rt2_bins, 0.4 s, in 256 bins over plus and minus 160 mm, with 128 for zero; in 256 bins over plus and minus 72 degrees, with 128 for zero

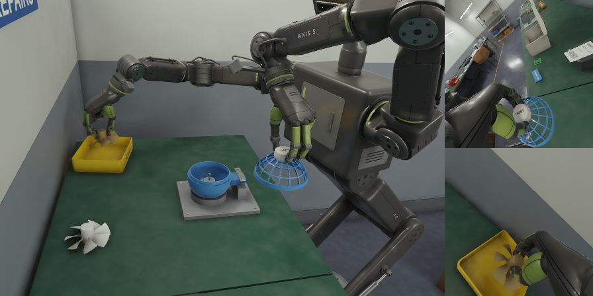R 611 -392 898, -1 0 -100, 99 -14 -1, 20, tips 16 28 125, 24 63 126, 5 63 125, -10 43 56, -22 42 51. L 313 137 1039, 0 0 -100, 11 -99 0, 33, tips 15 -23 124, 24 -71 126, 6 -71 125, -10 -43 56, -22 -42 51. Camera 755 671 1381, -43 -78 -45, -89 45 6

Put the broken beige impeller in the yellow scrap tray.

0 128 128 127 128 128 128 241 128 128 129 128 128 128 129 129 128 128 128 128 128 128 128 128 128 128 128 128 128 205 128 128 128 128 128 128 128 128 128 128 128 128 128 128 128
